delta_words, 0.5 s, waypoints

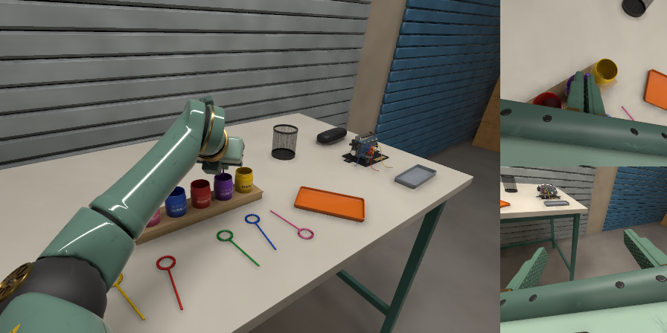R 737 277 173, -10 11 99, 93 -34 14, 110. L -52 295 586, 10 67 73, 99 -1 -13, 3. Camera 407, 2 45 89, 100 -4 0

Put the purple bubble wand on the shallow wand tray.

R right 0 L up 21 tipaway 0 close 3
